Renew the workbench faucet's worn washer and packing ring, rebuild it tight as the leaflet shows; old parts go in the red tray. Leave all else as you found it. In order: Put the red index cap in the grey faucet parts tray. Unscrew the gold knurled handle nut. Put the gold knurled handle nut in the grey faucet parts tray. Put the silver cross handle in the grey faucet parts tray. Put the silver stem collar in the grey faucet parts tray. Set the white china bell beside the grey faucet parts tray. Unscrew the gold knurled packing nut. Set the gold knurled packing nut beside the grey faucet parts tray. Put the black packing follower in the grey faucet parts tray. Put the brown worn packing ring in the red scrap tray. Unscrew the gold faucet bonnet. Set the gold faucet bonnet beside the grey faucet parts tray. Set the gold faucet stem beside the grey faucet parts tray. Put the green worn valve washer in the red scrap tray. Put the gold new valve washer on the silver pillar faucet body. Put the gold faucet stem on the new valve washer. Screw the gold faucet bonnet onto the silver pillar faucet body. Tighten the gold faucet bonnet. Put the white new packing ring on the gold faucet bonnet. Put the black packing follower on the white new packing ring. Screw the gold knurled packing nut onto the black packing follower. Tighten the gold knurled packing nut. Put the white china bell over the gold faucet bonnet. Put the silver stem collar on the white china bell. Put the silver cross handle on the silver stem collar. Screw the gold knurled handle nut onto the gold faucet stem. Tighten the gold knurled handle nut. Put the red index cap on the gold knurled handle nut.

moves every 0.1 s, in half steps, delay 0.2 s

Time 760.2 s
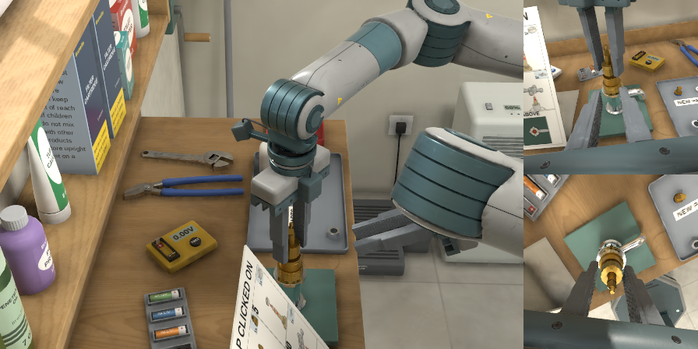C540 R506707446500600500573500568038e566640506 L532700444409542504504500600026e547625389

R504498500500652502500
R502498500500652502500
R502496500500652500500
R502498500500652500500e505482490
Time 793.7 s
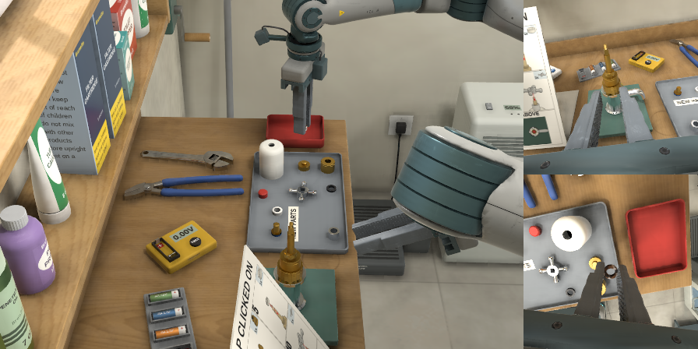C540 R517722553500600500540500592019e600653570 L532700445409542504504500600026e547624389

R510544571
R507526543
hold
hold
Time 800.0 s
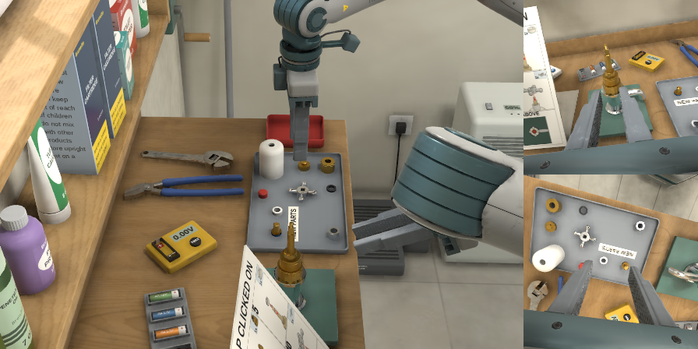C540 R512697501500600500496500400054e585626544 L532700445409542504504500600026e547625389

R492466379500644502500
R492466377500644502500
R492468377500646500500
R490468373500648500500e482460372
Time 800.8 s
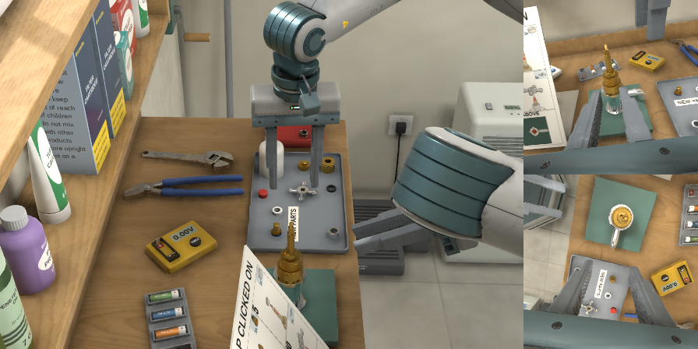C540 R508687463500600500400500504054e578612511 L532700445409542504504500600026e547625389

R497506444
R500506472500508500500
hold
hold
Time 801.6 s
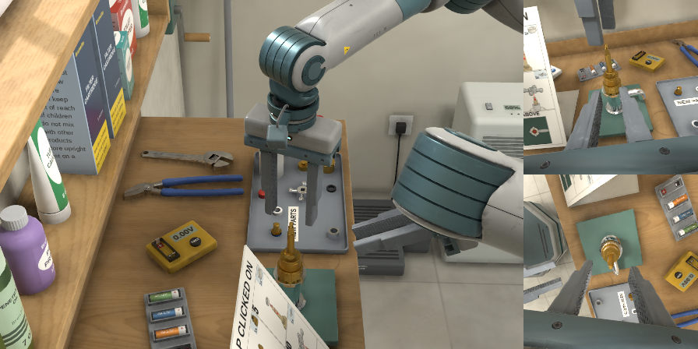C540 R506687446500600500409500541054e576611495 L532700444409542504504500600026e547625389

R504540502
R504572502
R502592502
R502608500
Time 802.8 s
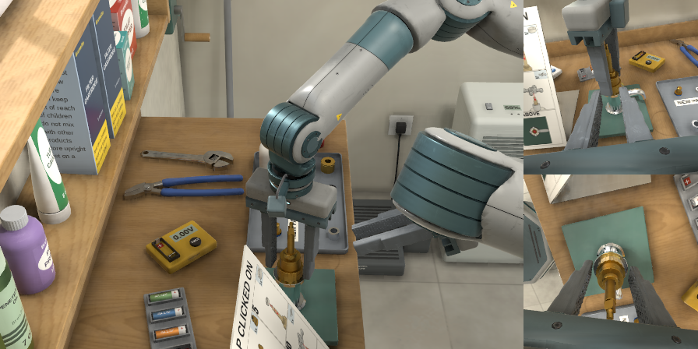C540 R506717446500600500409500541054e570624497 L532700444409542504504500600026e547625389

R502498500500500500460
R502498500500500500460
R502498500500500500460
R502498500500500500490
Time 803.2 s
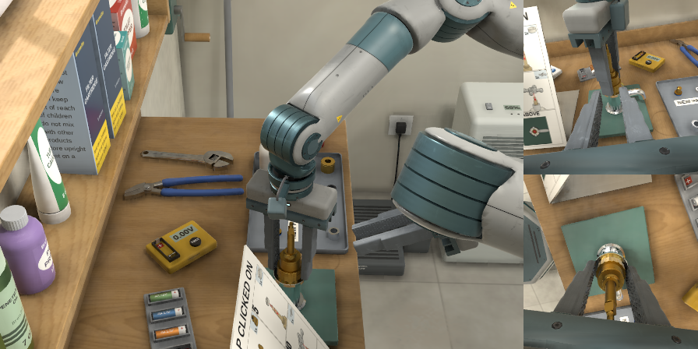C540 R506717446500600500409500541041e570624497 L532700444409542504504500600026e547625389

R502498500500500500490
R502498500500500500490
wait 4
R502498500500454500500
R502498500500410500500
R502498500500374500500
R502496500498358500500
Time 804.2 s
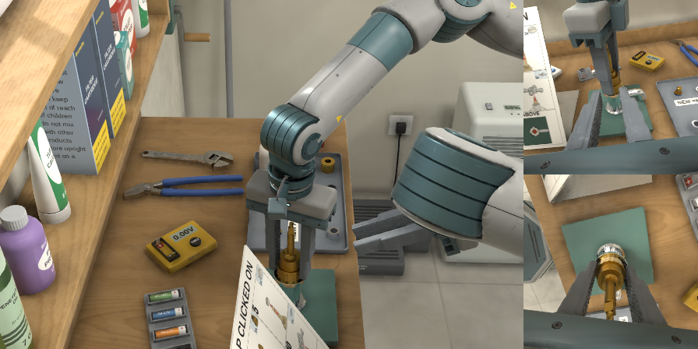C540 R506717446500600500407500537041e570625497 L532700444409542504504500600026e547625389

R502496500498352500500
R500496500498350500500
R500496500498352500500
R500496500498352500500
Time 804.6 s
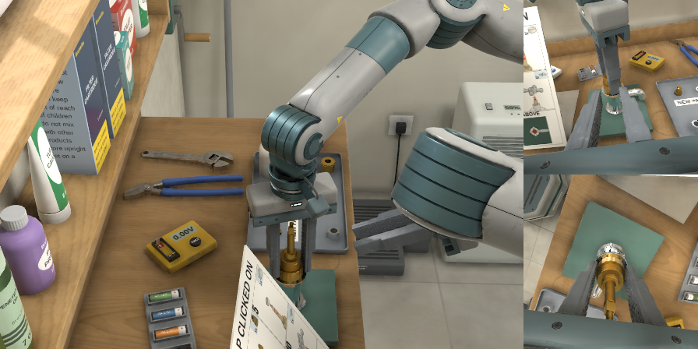C540 R507717446500600501406500466041e569629500 L532700444409542504504500600026e547625389

R500496500498352500500e491528507
R498496500500352500500
R498496498500352500500
R498496498500352500500
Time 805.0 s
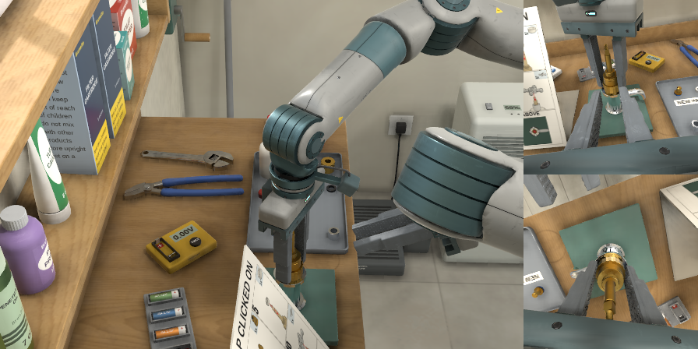C540 R507717446500600500460500408041e568633503 L532700444409542504504500600026e547625389

R498496498500352500500
R498496498500352500500
R498496496500352500500
R498496496500352500500
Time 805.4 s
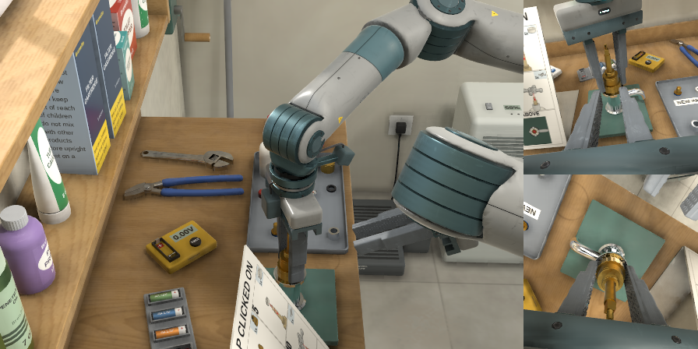C540 R507717446500600500539500408041e567637505 L532700445409542504504500600026e547625389

R498496496500350500500
R500496496500350500500
R500496496500352500500
R500496494500352498500e496518494
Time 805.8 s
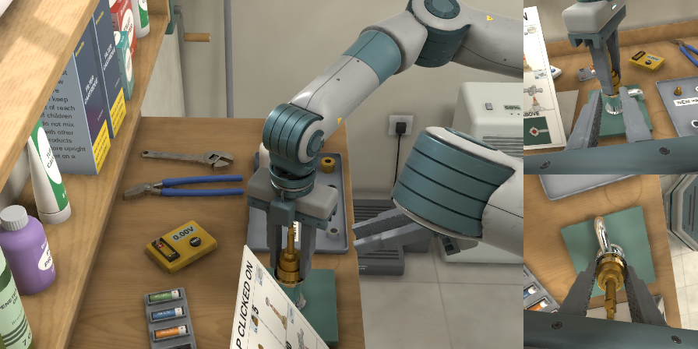C540 R507717446500600500594500465041e566641506 L532700445409542504504500600026e547625389

R500496494500352498500
R502496494500352498500
R502496494500350498500
R502496496500350498500
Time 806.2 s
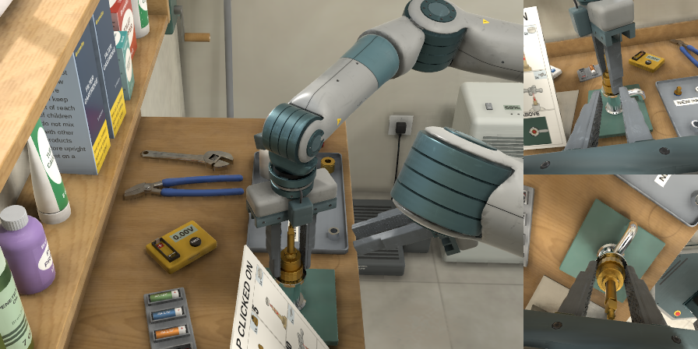C540 R506717446499600500590500544041e566643507 L532700445409542504504500600026e547624389

R502496496500350498500
R504496496500352498500
R504496496500352498500
R504496496502360498500
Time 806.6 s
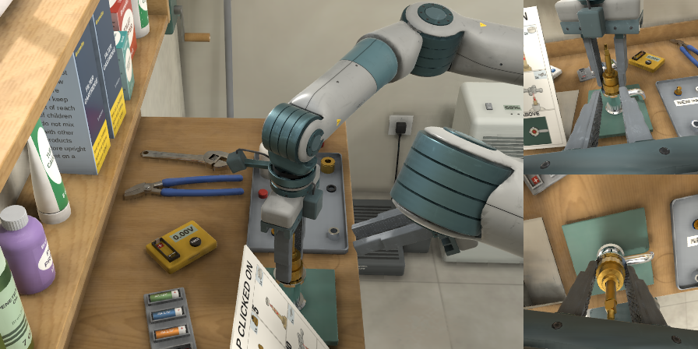C540 R506717446499600500529500596041e566646508 L532700445409542504504500600026e547624389

R504496496502396500500
hold
hold
hold
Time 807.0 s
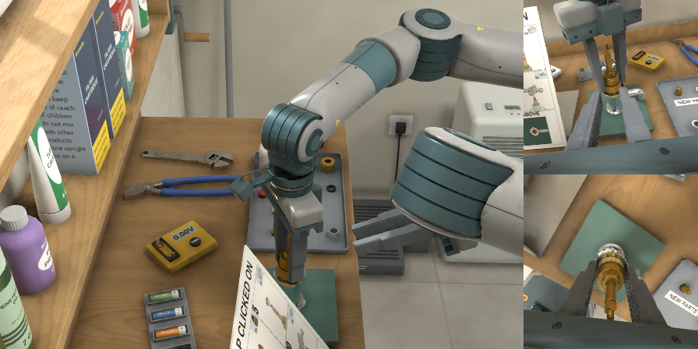C540 R506717446500600500457500590041e565648508 L532700444409542504504500600026e547624389

hold
hold
R504498498500500500510
hold
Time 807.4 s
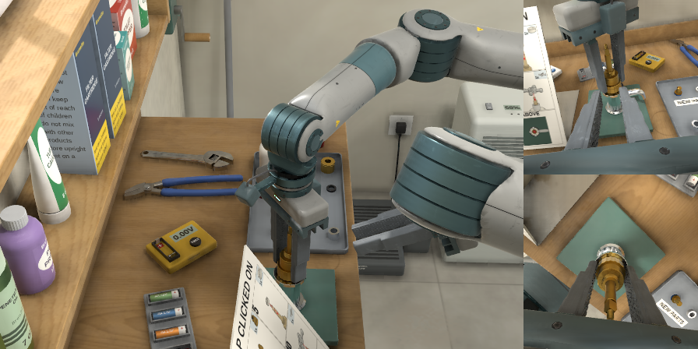C540 R506717446500600500447500585041e565648508 L532700444409542504504500600026e547624389

hold
R502498500502500500500
R500498500502508500500e499494488
R500498500500544500500
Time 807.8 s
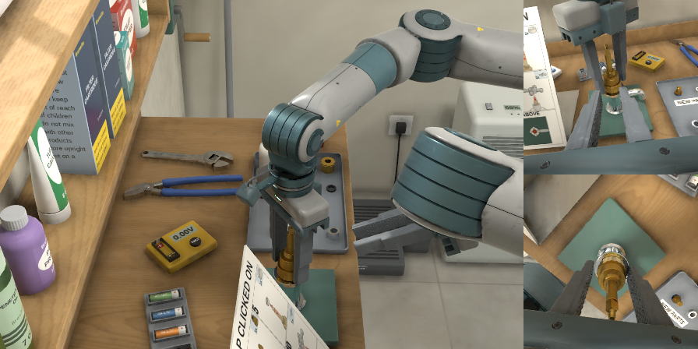C540 R507717446500600499447500585051e565648508 L532700444409542504504500600026e547624389

R502498500500588500500
R504496500500622500500
R504498502500640500500
R502498500500646500500
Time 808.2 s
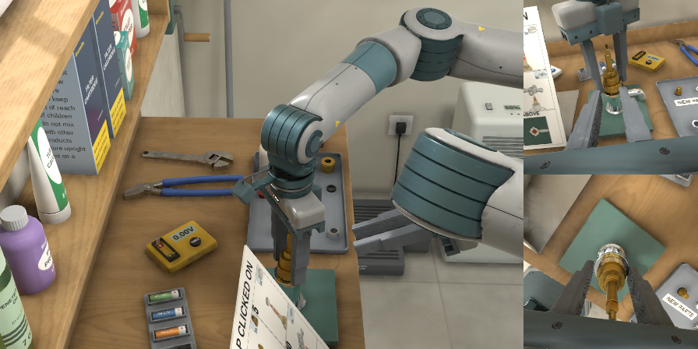C540 R506717445500600500464500593051e565647507 L532700444409542504504500600026e547625389

R502498500500648500500
R502498500500648500500
R502498500500648500500e501486492
R502498500500648502500
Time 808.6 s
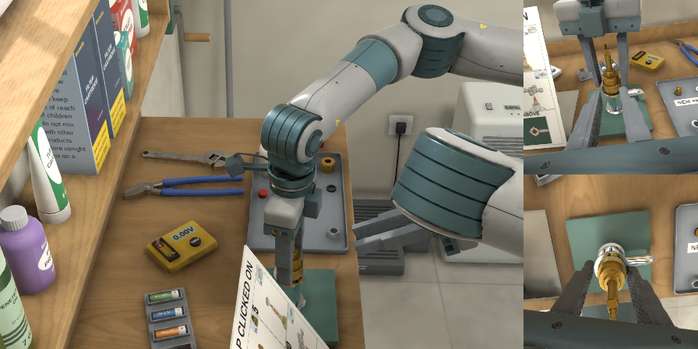C540 R506717446500600500540500592051e566646507 L532700444409542504504500600026e547625389

R504496500500648502500
R504498500500648502500
R504498500500648500500
R502498500500648500500
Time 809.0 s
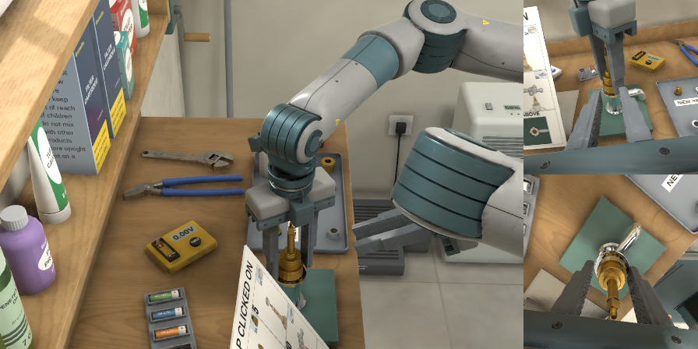C540 R506717446500600500594500534051e566643506 L532700444409542504504500600026e547624389

R502496500500648500500
R502498498500648500500e503482488
R502498498500648500500
R502498500500648500500
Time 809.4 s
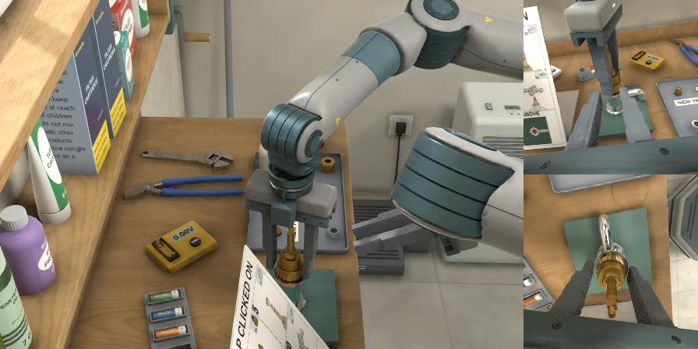C540 R506717446500600500589500455051e566640506 L532700444409542504504500600026e547625389

R502496500500648502500
R502498500500648502500
R502498500500648500500
R502498500500648500500
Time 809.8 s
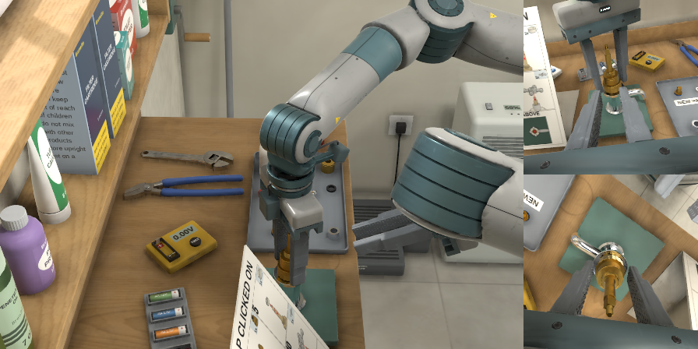C540 R506717446500600500528500404051e567637504 L532700444409542504504500600026e547625389

R502498502500648500500e503476482
R504498500502648500500
R504496500502648500500
R504498500500648500500
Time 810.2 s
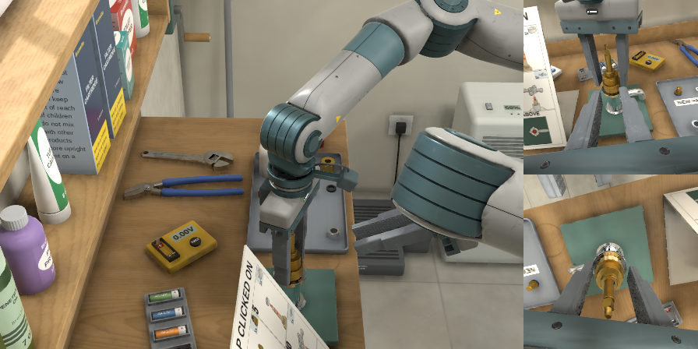C540 R506717446500600500450500414051e568633503 L532700444409542504504500600026e547625389

R502498500500648500500
R502498502500648500500
R502498500500640500500
R502496500500602500500
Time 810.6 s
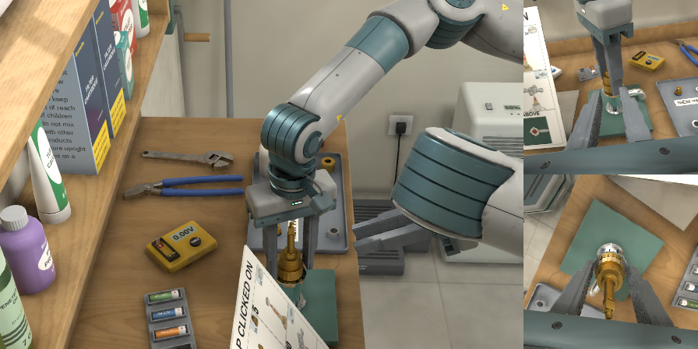C540 R506717446500600500403500477051e569628500 L532700444409542504504500600026e547624389

R504498500500560500500
R502498500
R502498500500508500460
R502498500500502500460
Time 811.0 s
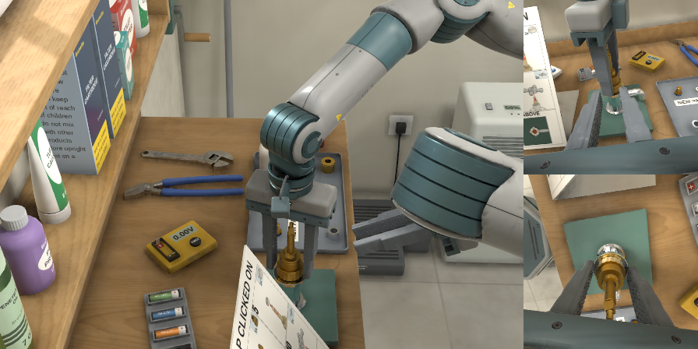C540 R506717446500600500408500538051e570625498 L532700444409542504504500600026e547624389

R502498500500500500460
R502498500500500500490
R502498500500492500490
R502498500500454500490
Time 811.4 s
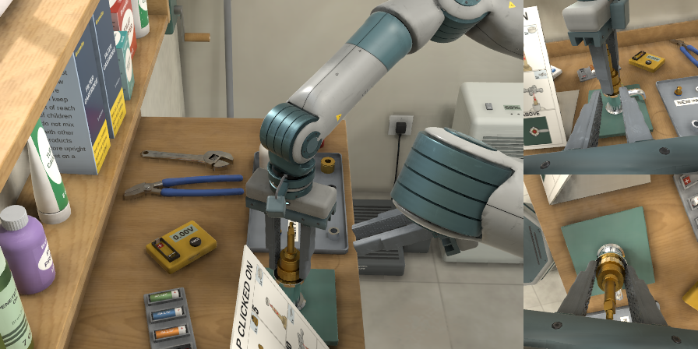C540 R506717446500600500409500542041e570625498 L532700444409542504504500600026e547624389

R502498500500408500500
R502496500500374500500
R502496500500358500500
R502496500500350500500
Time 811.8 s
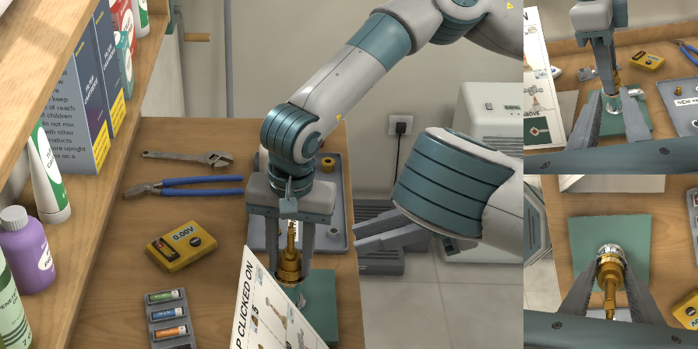C540 R506717446500600500401500514041e569626499 L532700444409542504504500600026e547625389

R500496500500348500500
R500496500500348500500
R500496500500348500500
R498496500500348500500e494528506
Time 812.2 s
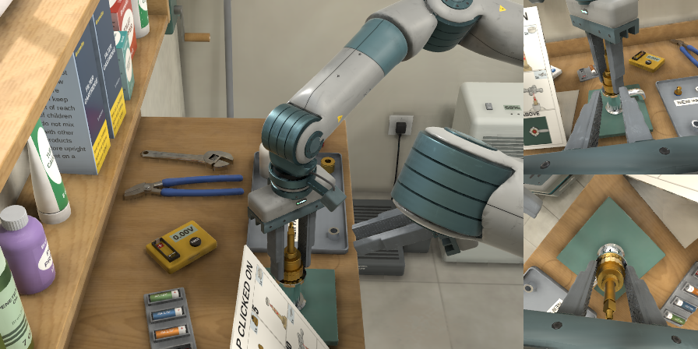C540 R507717446500600500421500438041e568631502 L532700445409542504504500600026e547624389

R498496500500346500500
R498496498498346500500
R498496498498346500500
R498496498498348500500
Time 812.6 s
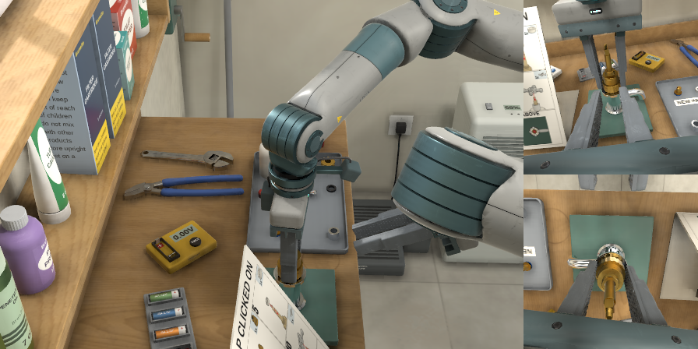C540 R507717446500600500493501400041e567635504 L532700445409542504504500600026e547625389

R498496498498348502500
R500496496498348502500
R500496496498346500500
R500496496498346500500e496520500
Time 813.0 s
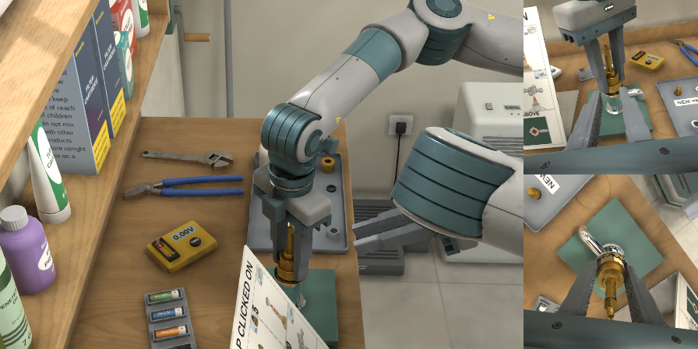C540 R507716446500600501569500428041e567639505 L532700445409542504504500600026e547625389

R500496496498346500500
R500498496498346500500
R500498496498348498500
R500496496498348498500
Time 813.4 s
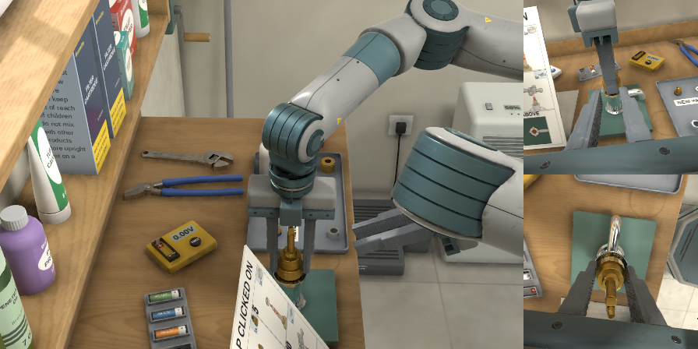C540 R507716446500600501600500504041e566641506 L532700445409542504504500600026e547625389

R502496496498348498500
R502496496500346498500
R502496496500346498500
R502496496500346500500e496516496
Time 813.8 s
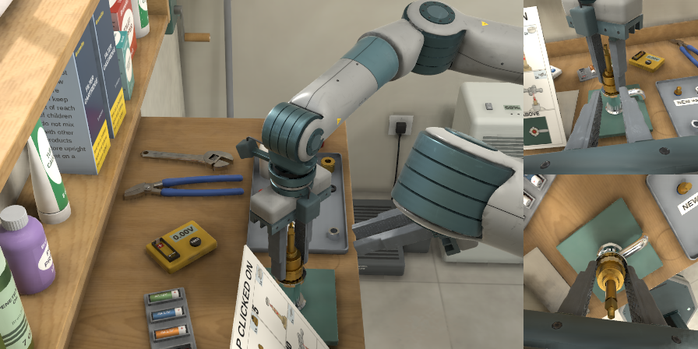C540 R506716446500600500565500576041e566644507 L532700445409542504504500600026e547625389

R502496496500348500500
R502496496500348500500
R502496498500354500500
R502496498500392500500
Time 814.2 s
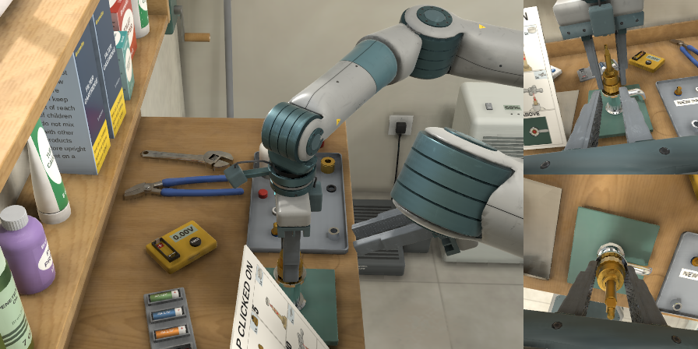C540 R506716446500600500487500599041e565647508 L532700445409542504504500600026e547624389

hold
hold
hold
R502498498
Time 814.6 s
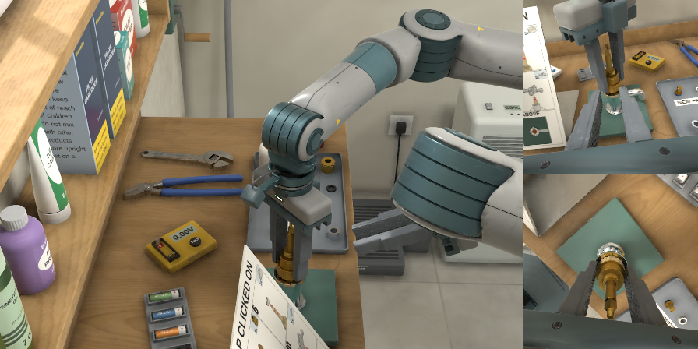C540 R506716446500600500436500577041e565648508 L532700444409542504504500600026e547625389

hold
R502498498500500500510
hold
hold
